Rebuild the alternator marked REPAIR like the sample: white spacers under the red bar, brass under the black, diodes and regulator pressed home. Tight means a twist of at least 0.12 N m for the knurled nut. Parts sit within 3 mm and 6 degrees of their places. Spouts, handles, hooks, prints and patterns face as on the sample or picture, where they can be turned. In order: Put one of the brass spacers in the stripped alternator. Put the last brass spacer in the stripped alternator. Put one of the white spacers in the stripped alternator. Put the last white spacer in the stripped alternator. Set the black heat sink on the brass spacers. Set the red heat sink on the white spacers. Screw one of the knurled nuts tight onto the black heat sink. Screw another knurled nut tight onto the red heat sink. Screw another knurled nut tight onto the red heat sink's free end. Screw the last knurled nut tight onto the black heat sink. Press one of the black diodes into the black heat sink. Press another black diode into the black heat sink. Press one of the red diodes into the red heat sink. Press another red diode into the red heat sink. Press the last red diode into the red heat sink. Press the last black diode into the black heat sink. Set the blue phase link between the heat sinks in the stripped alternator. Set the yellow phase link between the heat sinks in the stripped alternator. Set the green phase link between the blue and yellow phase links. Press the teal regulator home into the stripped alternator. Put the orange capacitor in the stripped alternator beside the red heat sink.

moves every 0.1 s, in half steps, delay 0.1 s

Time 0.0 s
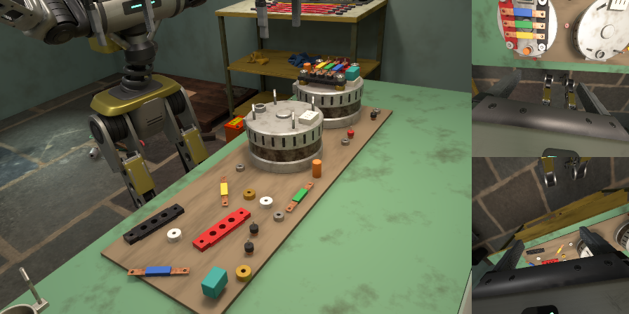C531 R436547466500600500572500569110e372504436 L522560499500600500428500431110e532516570

hold
R500506500 L500506500
R500520500e500518500 L500520500e500518500
R500536500e500536500 L500536500e500536500
R500544500e500546500 L500546500e500546500
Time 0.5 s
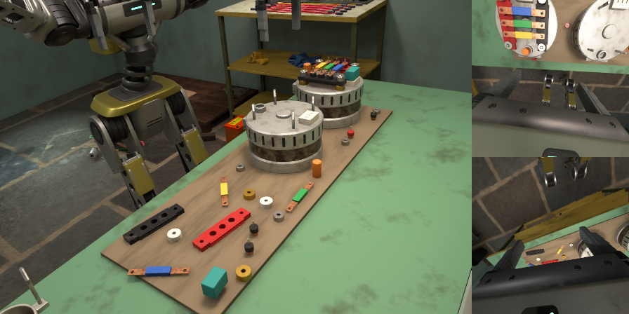C531 R436553466500600500572500569110e372508436 L522566499500600500428500431110e532520570

R500544500e500544500 L500544500e500544500
R500538500e500540500 L500538500e500540500
R500524500e500528503 L500524500e500528500
hold
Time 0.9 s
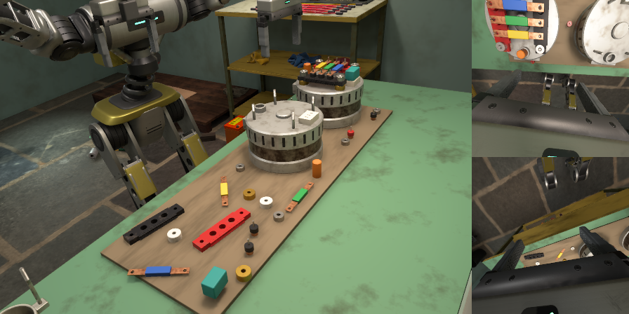C531 R436559466500600500572500569110e372516436 L522573499500600500428500431110e532528570

hold
hold
hold
hold
B501500497
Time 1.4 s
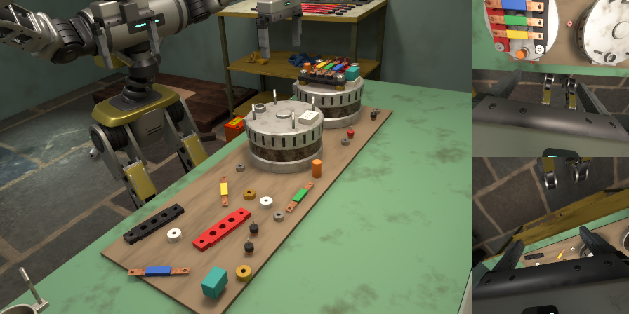C531 R436559466500600500572500569110e372516436 L522573499500600500428500431110e532528570

B506500487
B514500471
L501502496 B522499456
R500502497 B528498444
